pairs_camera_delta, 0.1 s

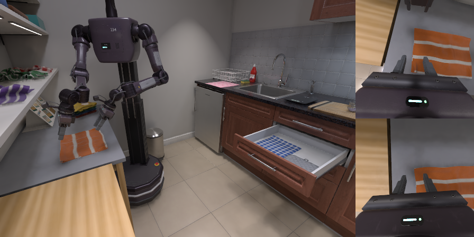R -604 86 880, -33 92 19, -56 -36 74, 45. L -460 44 971, -53 85 1, -56 -36 75, 45. Base. Camera 1356, -2 -92 -39

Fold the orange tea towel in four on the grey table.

R: position x=+1 y=+16 z=+6 | L: position x=+0 y=+15 z=+6 grip=+1 | base forward=+0 left=+0 turn_left=+0.0
